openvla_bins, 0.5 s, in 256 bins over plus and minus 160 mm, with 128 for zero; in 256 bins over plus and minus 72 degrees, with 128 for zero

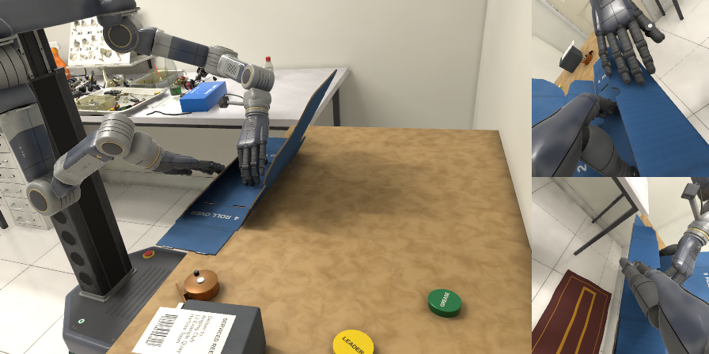R -178 50 977, 34 89 30, 56 -45 69, 30, tips 56 104 75, 27 144 97, 4 153 102, -15 148 94, -43 125 81. L -24 -16 1055, 24 89 39, 35 -45 82, 96, tips 15 13 123, 21 -105 124, 4 -106 125, -13 -107 122, -28 -105 102. Base. Camera 1246, -12 -88 -46

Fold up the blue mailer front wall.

130 136 130 127 127 130 79 128 128 128 128 128 128 128 127 129 126 127 128 130 127 130 128 128 128 128 128 128 255 128 127 128 128 128 128 128 128 128 128 128 128 128 128 128 128 128 128
